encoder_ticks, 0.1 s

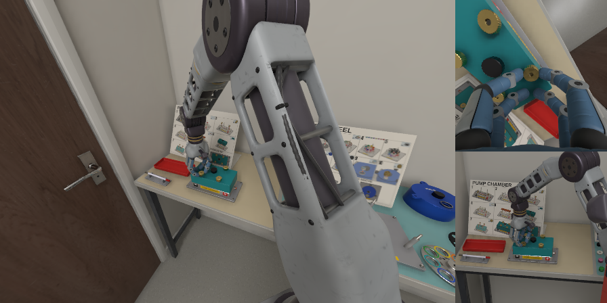R joints -12 32 99 0 49 -92, 838 114 101, 1 0 -100, -25 97 0, 21, tips 18 -18 146, 18 19 146, -18 11 145, -18 -11 145. Torso joints 410. Base. Head -18 33. Camera 297 162 541, 80 -26 -54, -31 -95 0
1915,2408,3180,2046,2600,996,21,18,-18,146,18,19,146,-18,11,145,-18,-11,145,410,0,0,2048,1840,2422

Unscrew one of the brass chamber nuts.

1908,2404,3187,2048,2596,719,5,18,-3,140,18,-4,136,-18,-8,136,-18,7,136,410,0,0,2048,1842,2422
